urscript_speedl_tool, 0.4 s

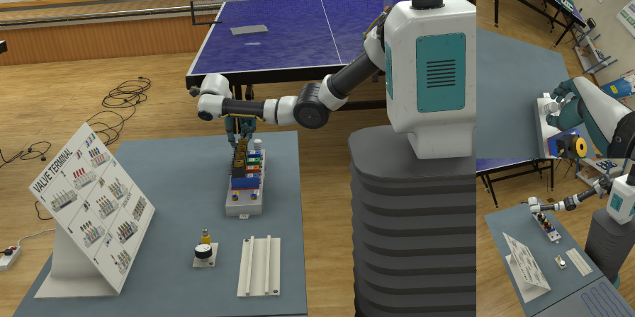R -59 717 1990, -1 100 0, 65 1 76, 34, tips 15 22 125, 24 71 125, 6 72 125, -10 41 66, -22 40 58. Base. Camera 795, -3 36 93, 100 9 0

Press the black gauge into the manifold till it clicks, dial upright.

speedl(in_tool([-0.002, 0.000, -0.014, 0.00, 0.00, 0.00]), a=5)
rq_move(164)
set_thumb([0.000, 0.000, 0.000])
set_index([0.000, 0.000, 0.000])
set_middle([0.000, 0.000, 0.000])
set_ring([0.000, 0.000, 0.000])
set_little([0.000, -0.001, 0.003])
set_base([0.000, 0.000, 0.000])
